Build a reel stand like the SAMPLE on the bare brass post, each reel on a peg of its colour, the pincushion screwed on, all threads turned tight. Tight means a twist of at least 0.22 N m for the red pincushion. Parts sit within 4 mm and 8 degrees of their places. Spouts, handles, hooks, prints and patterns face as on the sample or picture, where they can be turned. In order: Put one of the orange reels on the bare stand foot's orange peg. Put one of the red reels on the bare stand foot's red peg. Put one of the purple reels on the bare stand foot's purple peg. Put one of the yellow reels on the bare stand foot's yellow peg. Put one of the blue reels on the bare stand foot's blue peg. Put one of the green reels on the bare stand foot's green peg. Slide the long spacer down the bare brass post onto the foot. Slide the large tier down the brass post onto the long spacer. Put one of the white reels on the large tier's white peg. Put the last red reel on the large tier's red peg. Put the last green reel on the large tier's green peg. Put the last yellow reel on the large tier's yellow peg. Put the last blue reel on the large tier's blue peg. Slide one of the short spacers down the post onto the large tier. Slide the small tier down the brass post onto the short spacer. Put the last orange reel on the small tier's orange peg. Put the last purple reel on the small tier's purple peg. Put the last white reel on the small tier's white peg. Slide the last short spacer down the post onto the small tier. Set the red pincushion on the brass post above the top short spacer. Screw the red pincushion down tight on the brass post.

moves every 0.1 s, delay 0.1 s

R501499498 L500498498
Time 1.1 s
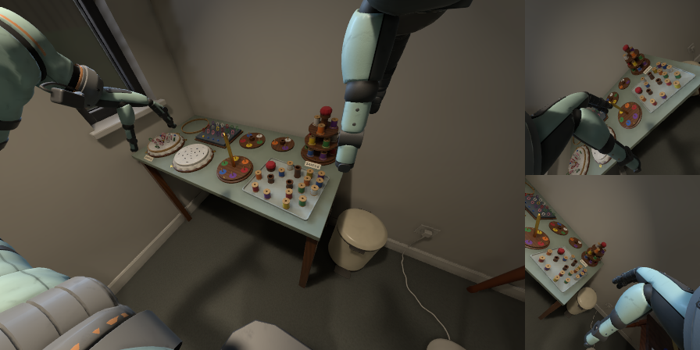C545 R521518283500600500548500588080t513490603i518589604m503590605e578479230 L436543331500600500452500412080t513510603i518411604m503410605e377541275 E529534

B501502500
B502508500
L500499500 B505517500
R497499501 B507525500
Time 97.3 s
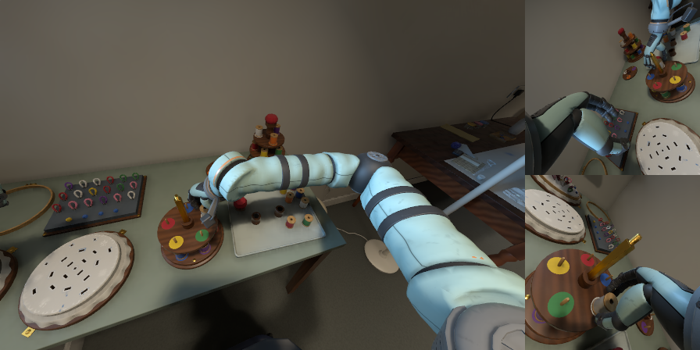C546 R471598313500600500416500554039t513513604i521565605m505565605e565557314 L404557280501600500474500404039t512487604i520435605m505435605e377521187 E480531

R502490500500494500500i499501500
R504482502500489500500
R508476503500485500500
R516476504500483501500t500501500
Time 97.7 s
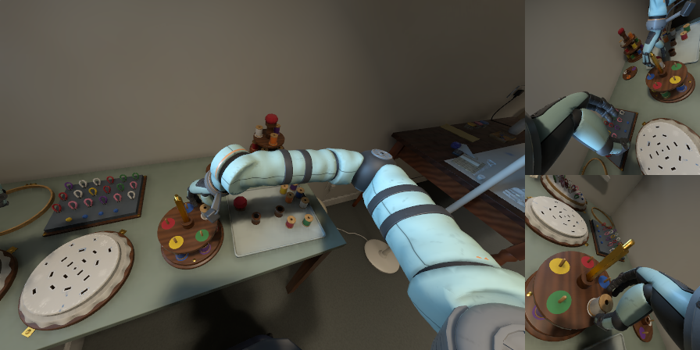C546 R472594314501600500411500545040t513512604i520566605m506566605e567554314 L404557280501600500474500404039t512487604i520435605m505435605e377521187 E480531

R525481504500483501500
R536489504500482500500
R543497504500482500500
R545504503500482500500
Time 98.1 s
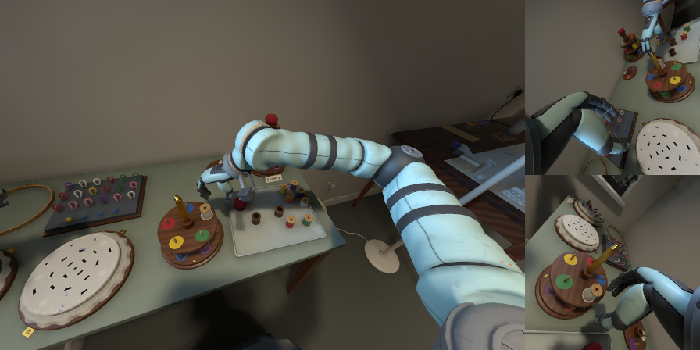C546 R485586316500600501401500517040t513513604i520566605m506566605e584551311 L404557280501600500474500404039t512487604i520435605m505435605e377521187 E480531

R546509502499482499500
R545513501499482499500
R544516501500482500500
R543518501500482499500
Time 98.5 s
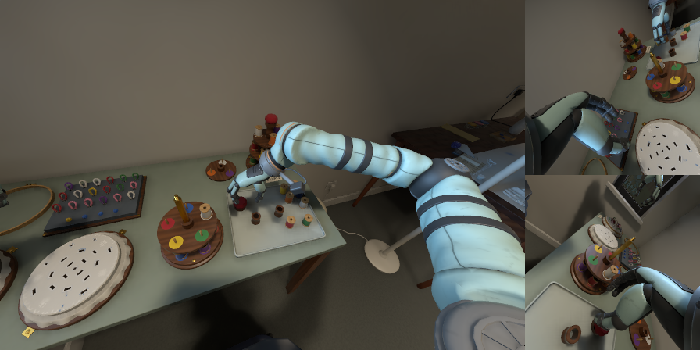C546 R502590317499600500400499493040t513513604i520566605m506566605e596552305 L404557280501600500474500404039t512487604i520435605m505435605e377521187 E480531

R542520501500482499500
R541522501500482499500
R540524502499482499500
R537524502499483499500
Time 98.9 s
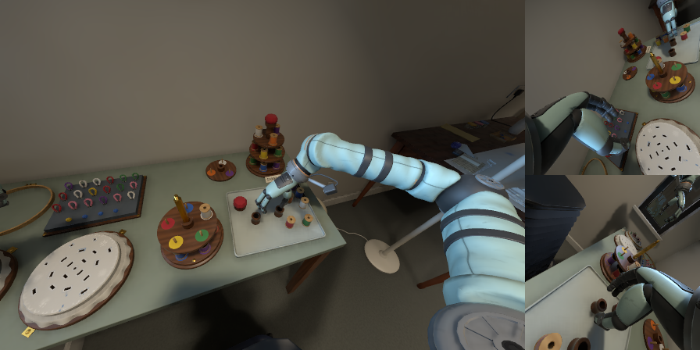C546 R520599318499600501406499466040t513513604i520566605m506566605e607554297 L404557280501600500474500404039t512487604i520435605m505435605e377521187 E480531

R531521501500485499500
R521515500500488499500
R511508499500492499500
R505503499
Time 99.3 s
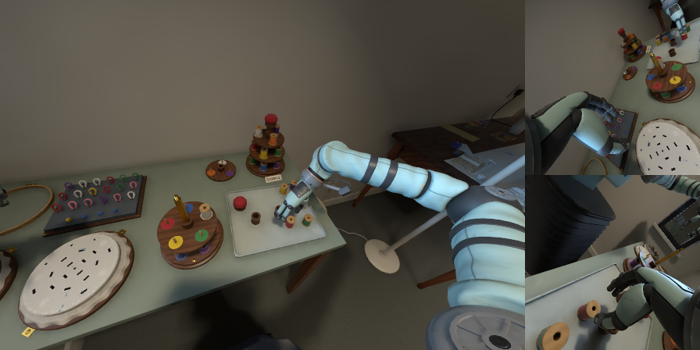C546 R533608319499600500416499445040t513513604i520566605m506566605e611557293 L404557280501600500474500404039t512487604i520435605m505435605e377521187 E480531

hold
hold
R500499499
R500505499
R500511499t500503500i500497500m500497500
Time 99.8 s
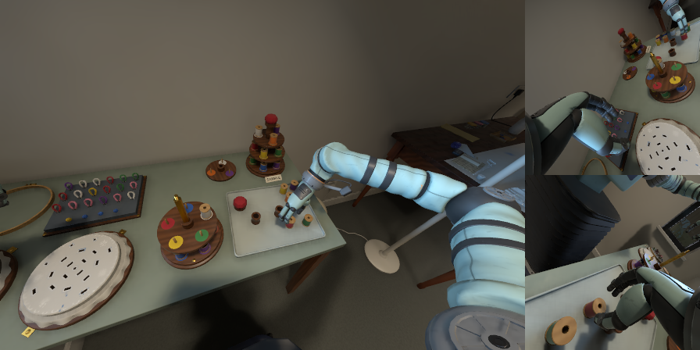C546 R534609319500600500418500443040t513513604i520566605m506566605e611557293 L404557280501600500474500404039t512487604i520435605m505435605e377521187 E480531

R500513500t500505500i500495500m500495500
R500512499m500495500
R500509499t500504500i500495500m500495500
R501505499t500503500i500495500m500495500
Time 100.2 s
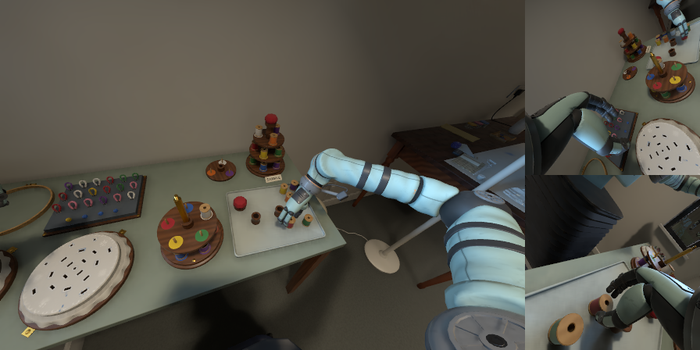C546 R534616319500600500418500443031t513517604i520561605m506561605e610561293 L404557280501600500474500404039t512487604i520435605m505435605e377521187 E480531

R501502499t500503500i500495500m500495500
R500500499t500504500i500495500m500495500
Ri500495500m500495500
Rt499500500i500499500m500499500
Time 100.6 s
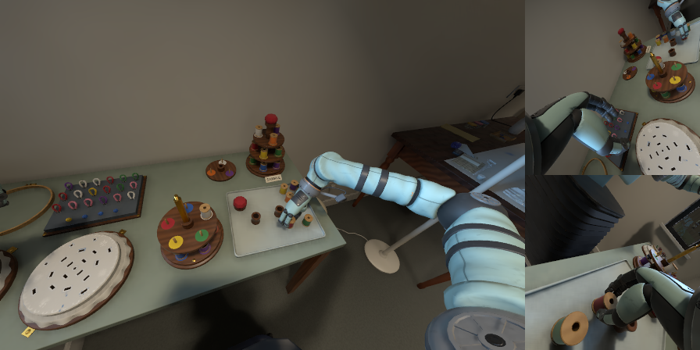C546 R534617319500600500418500443023t513520604i520556605m506556605e610561293 L404557280501600500474500404039t512487604i520435605m505435605e377521187 E480531

Rt500506499i500498499m500497499
Rt501513496i499496498m499495497
Rt501517495i499493498m499493497
R498495499
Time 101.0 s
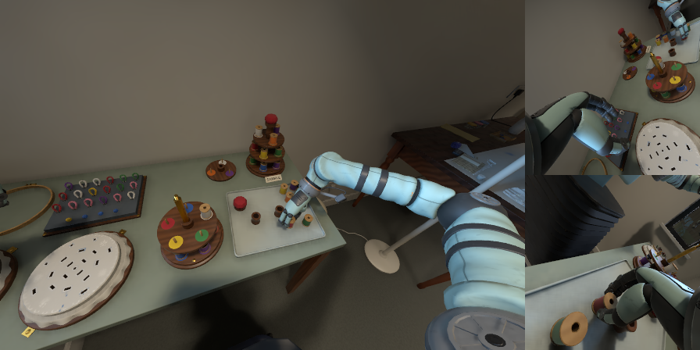C546 R534617319500600500418500443020t513522604i520555605m505555605e610561293 L404557280501600500474500404039t512487604i520435605m505435605e377521187 E480531

R495489499i499492498m500491497
R485480499
R475473499500499500500
R467468500
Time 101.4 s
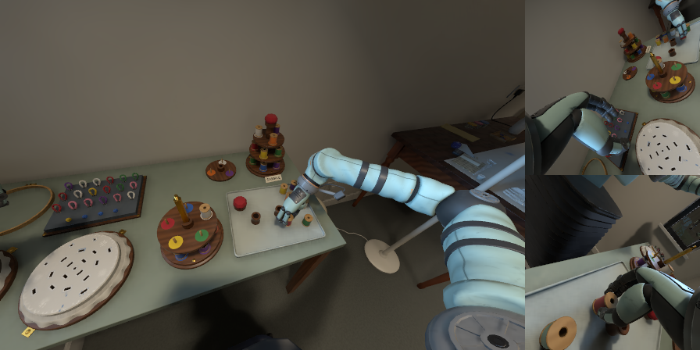C546 R529611319500600500418500443019t513522604i520554605m505555605e606560297 L404557280501600500474500404039t512487604i520435605m505435605e377521187 E480531

R461466501500498500500
R458466501
R456467500500498501500
R456468500500498501500
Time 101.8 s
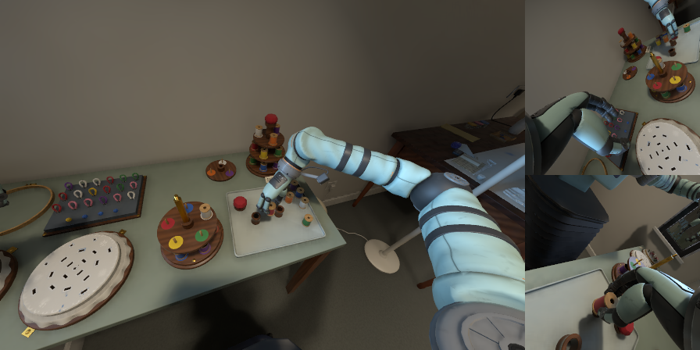C546 R514599319501600500419501441019t513522604i520554605m505555605e596558304 L404557280501600500474500404039t512487604i520435605m505435605e377521187 E480531

R456470500501498501500
R454472500501498501500
R453474500500497500500
R452476500500497500500
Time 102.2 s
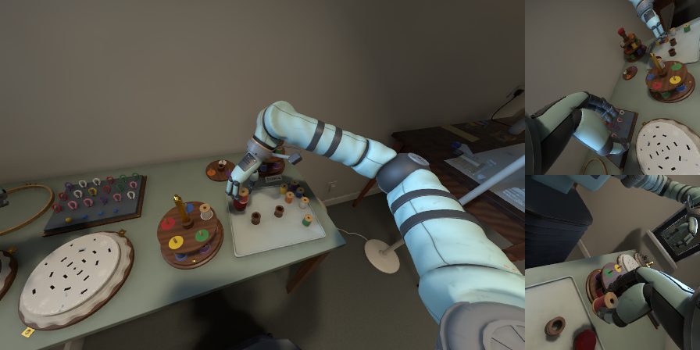C546 R494586320500600500421500438019t513522604i520554605m505555605e578553312 L404557280501600500474500404039t512487604i520435605m505435605e377521187 E480531

R452480499500498501500
R451486496501498501500
R450493492501498501500
R453504486
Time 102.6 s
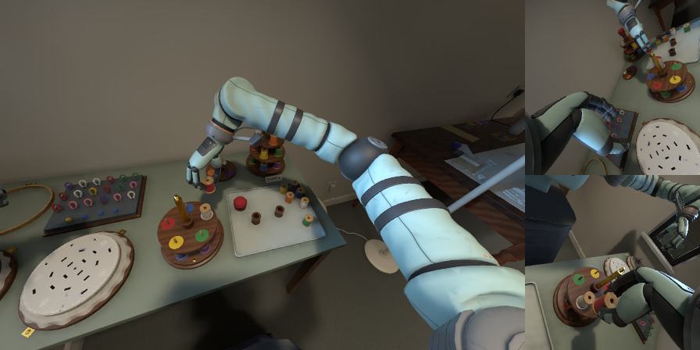C546 R472578319501600500424501435019t513522604i520554605m505555605e555548315 L404557280501600500474500404039t512487604i520435605m505435605e377521187 E480531

R457516480500499501500
R466524476e471513492
R475528474
R486522479501499502500
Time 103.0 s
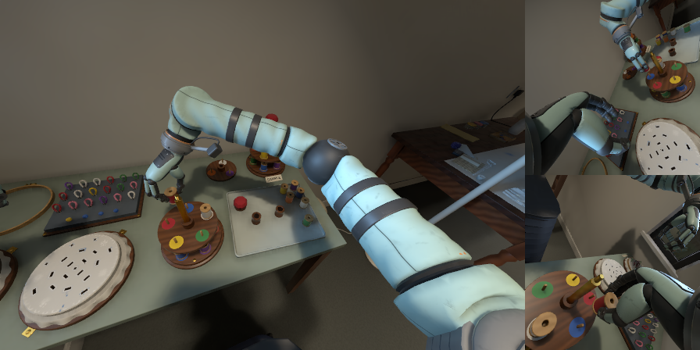C546 R453584311501600499425501433019t513522604i520554605m505555605e538550312 L404557280501600500474500404039t512487604i520435605m505435605e378521187 E480531

R494513487
R499505494
hold
hold
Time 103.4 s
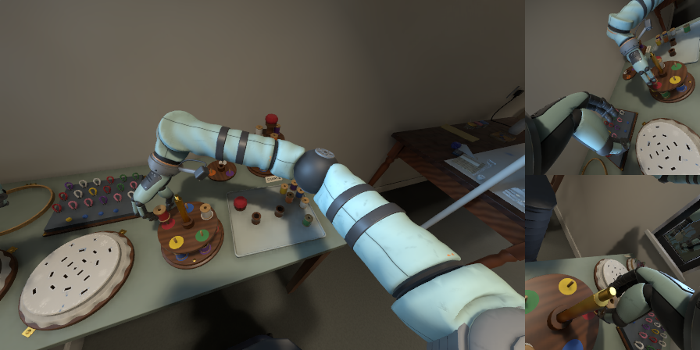C546 R448591305500600500426500433019t513522604i520554605m505555605e535555311 L404557280501600500474500404039t512487604i520435605m505435605e378521187 E480531

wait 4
R502498499
hold
hold
hold
R502501499
R503503499500501499500
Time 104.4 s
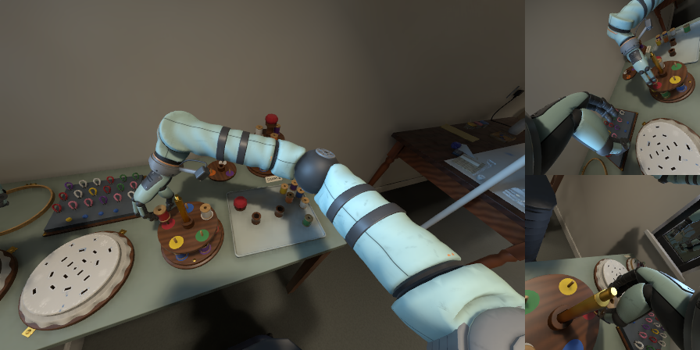C546 R448591305500600500426500433019t513522604i520554605m505555605e535555311 L404557280501600500474500404039t512487604i520435605m505435605e377521187 E480531

R503503499
R502503499500500500500
R501504499
R501505499
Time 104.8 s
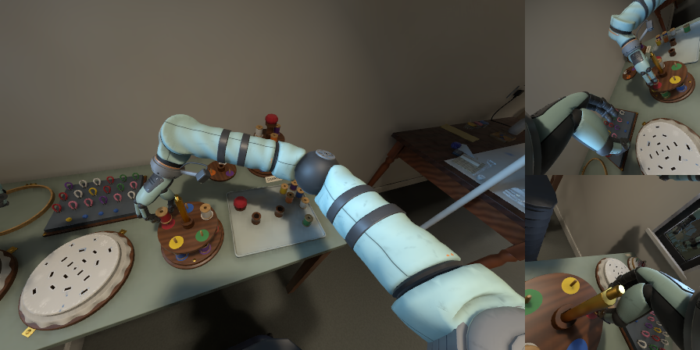C546 R449593305501600500426500433019t513522604i520554605m505555605e536556311 L404557280501600500474500404039t512487604i520435605m505435605e377521187 E480531

R501504499
R501504499
R502504499
R502504499t500511497i499495498m500493497
